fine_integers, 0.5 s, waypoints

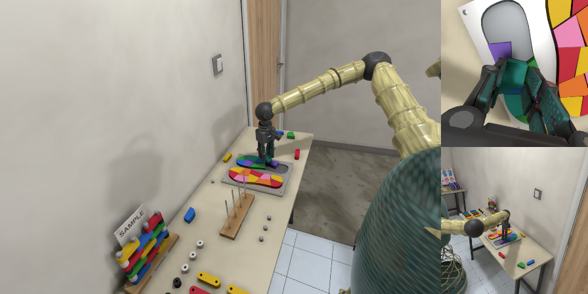R 650 -328 84, -1 -1 -100, 41 91 -2, 33. Base. Camera 209 487 730, 57 -63 -53, -79 -61 -12
65025,-32841,8390,-6649,-30642,239,3320,0,0,0

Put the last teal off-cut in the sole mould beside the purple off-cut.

62478,-30910,7519,-1307,-31233,172,3120,-1,3,-6
